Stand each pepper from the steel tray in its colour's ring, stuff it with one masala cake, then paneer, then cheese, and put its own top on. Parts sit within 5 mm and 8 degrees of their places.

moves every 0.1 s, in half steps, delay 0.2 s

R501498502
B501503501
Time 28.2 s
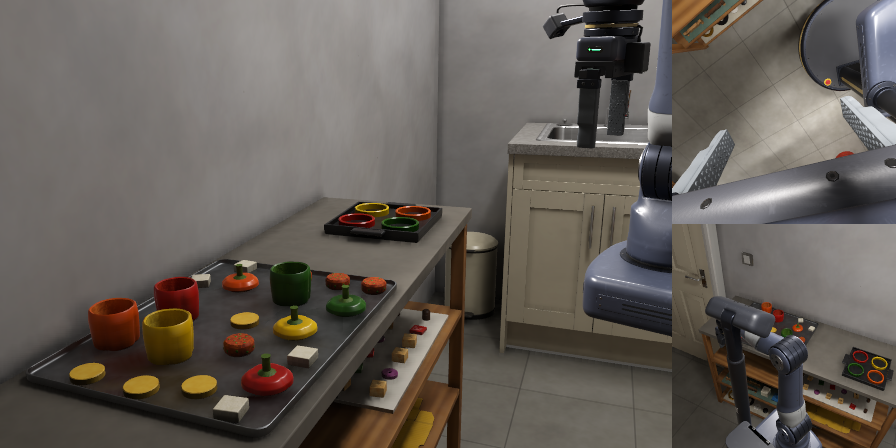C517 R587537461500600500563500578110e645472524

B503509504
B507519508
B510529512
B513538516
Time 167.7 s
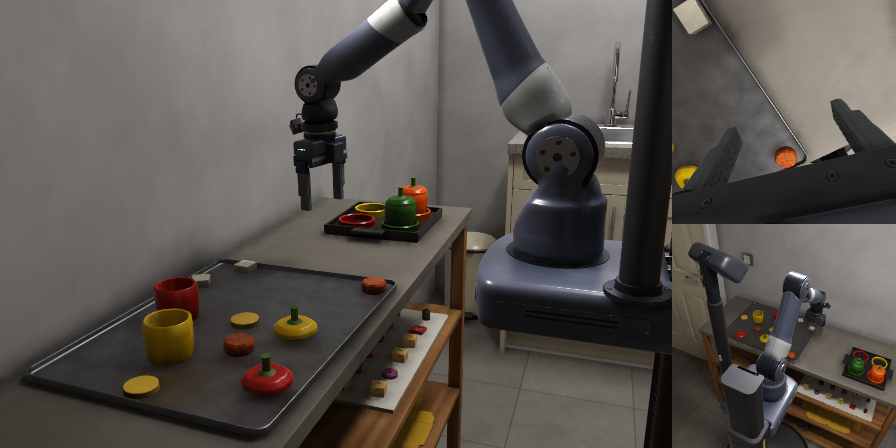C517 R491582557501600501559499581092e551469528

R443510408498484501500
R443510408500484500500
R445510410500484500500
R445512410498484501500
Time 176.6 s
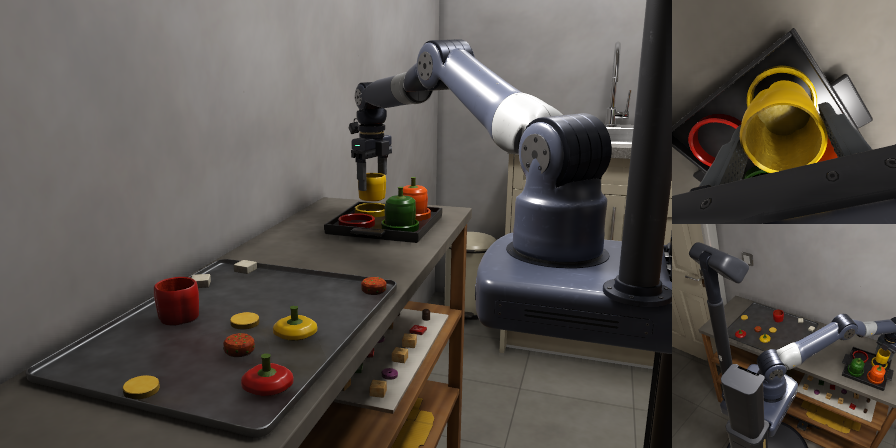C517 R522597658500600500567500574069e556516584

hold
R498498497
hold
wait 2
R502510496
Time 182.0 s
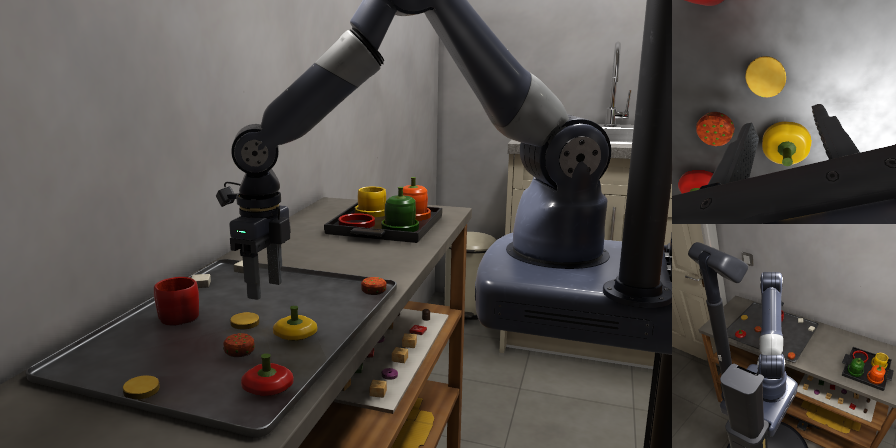C517 R468602493500600501541499591057e528483499

R479524432
R487522458
R495512482
R501502494500498500500
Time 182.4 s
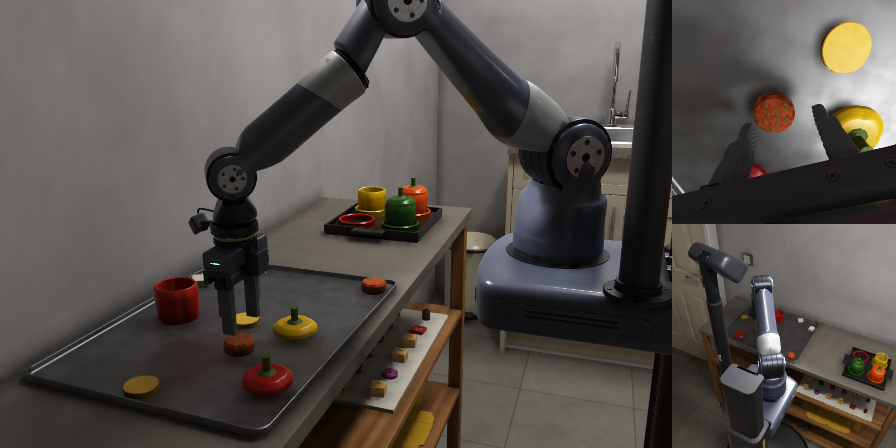C517 R462607473500600501539500592057e523491488

hold
hold
R502498503
hold
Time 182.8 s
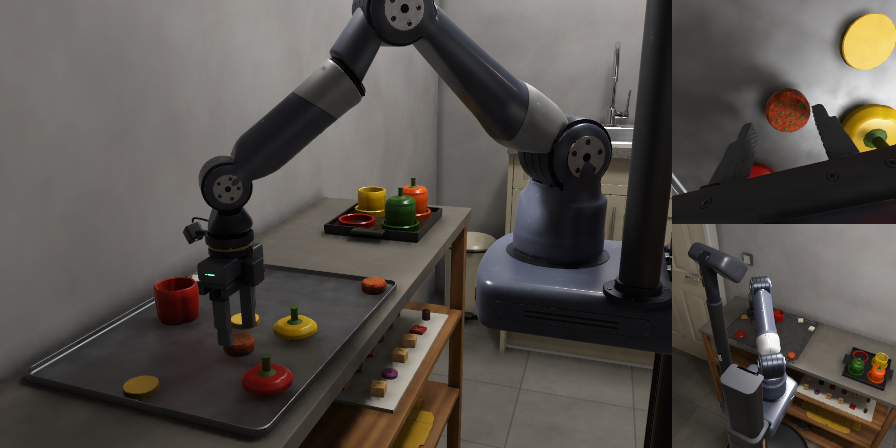C517 R461609471500600501538499592057e522493486

R502498503
R503498505
R503498505
hold
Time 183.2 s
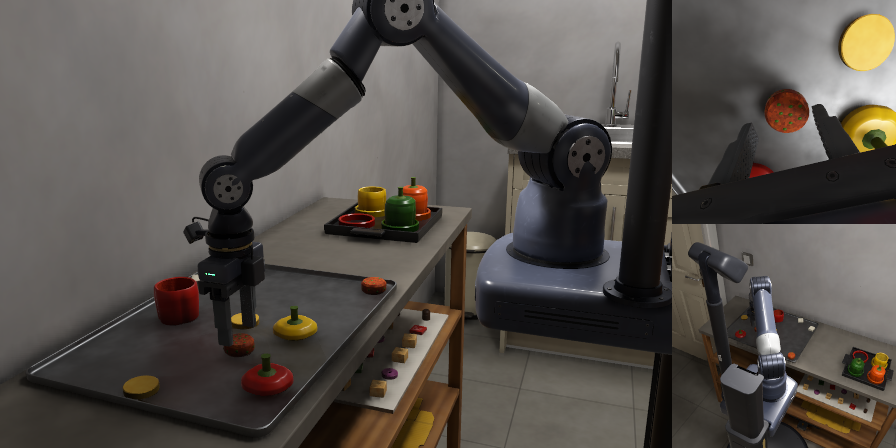C517 R461609471500600501538500592057e522493487

hold
R502508503
R502516506
R501518504
R501516502
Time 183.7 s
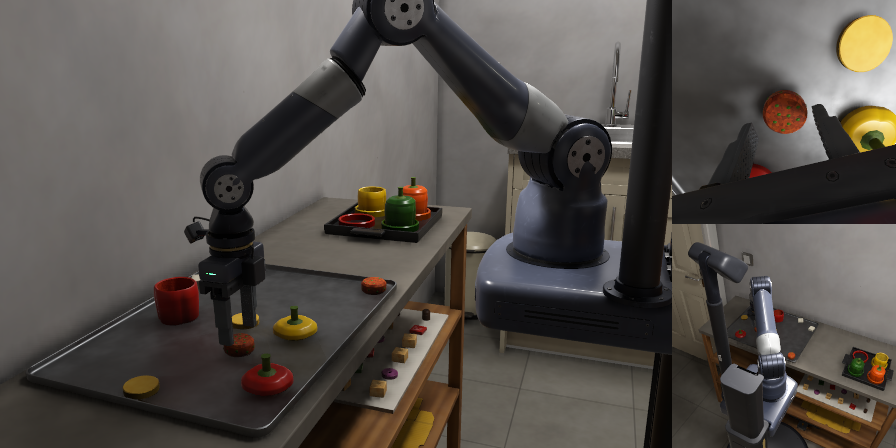C517 R461610472500600500538500592057e522493487

R503510501
hold
hold
R501498502498500501497
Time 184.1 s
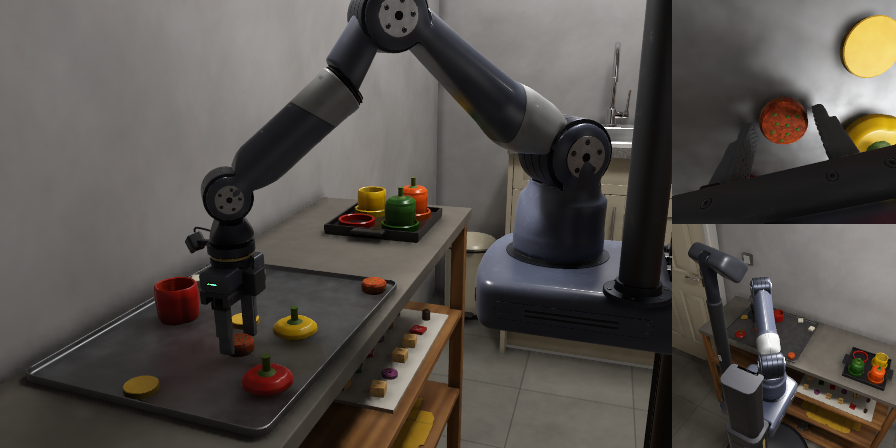C517 R461613472500600501538500592057e520495487

hold
R503498501500500500497
R503498501
R501498502500500500497
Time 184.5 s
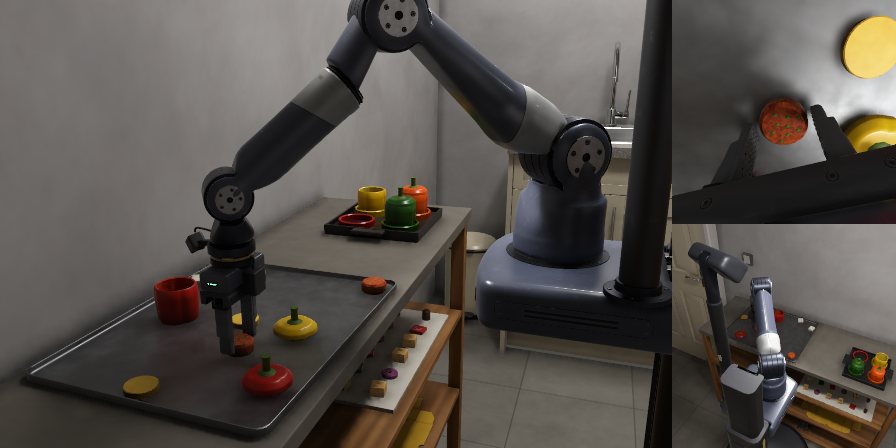C517 R461613472500600500538500592051e520495487

R501498502
R503498501500500500497
R503498501
hold
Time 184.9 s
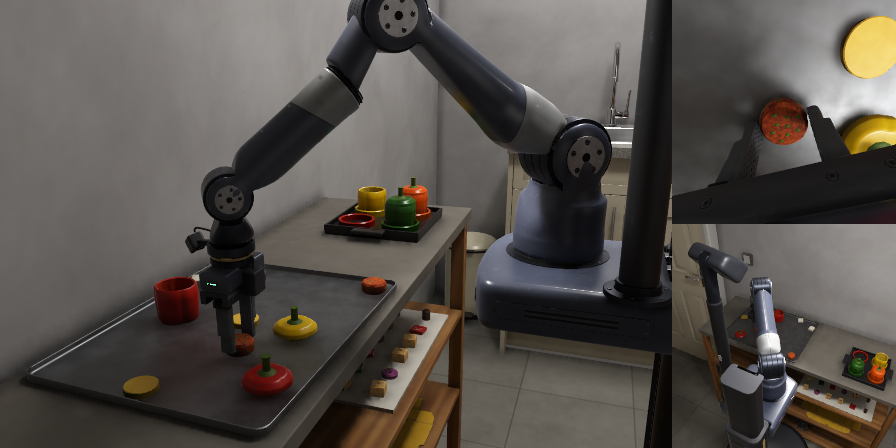C517 R461613472500600500538500592046e520495487

R501498502500500500497
hold
hold
R503498501
R503498501500500500497
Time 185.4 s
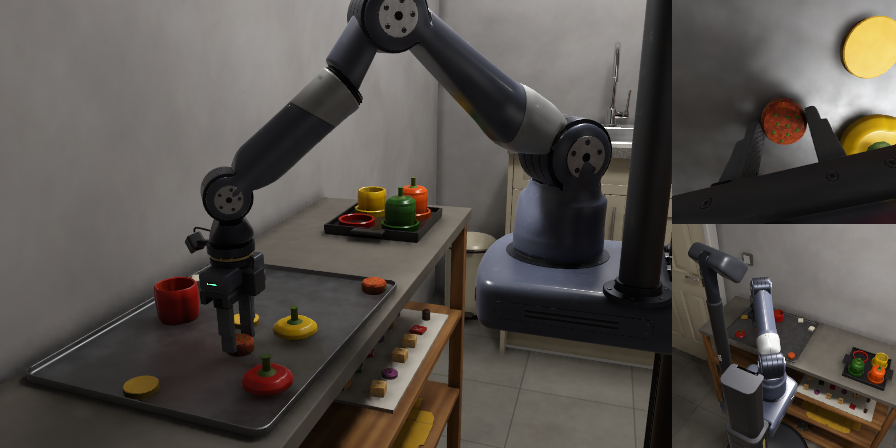C517 R461613472500600500538500592043e520495487

R503498501500500500496
R502498499500500500509
R502498499498500501497
hold
R503498501
